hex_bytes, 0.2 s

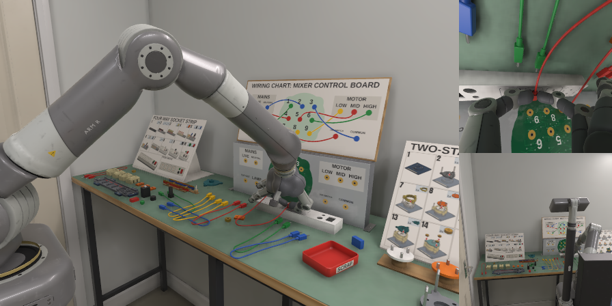R 186 377 906, 18 83 53, -83 -16 53, 5, tips 0 -15 158, 30 117 163, 0 13 160, -30 120 161. Base. Camera 416, 0 22 98, 100 1 0

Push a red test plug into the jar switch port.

7E480A7D5800800800FFF8008187EC8007D08198007F47F58007E780B800800800
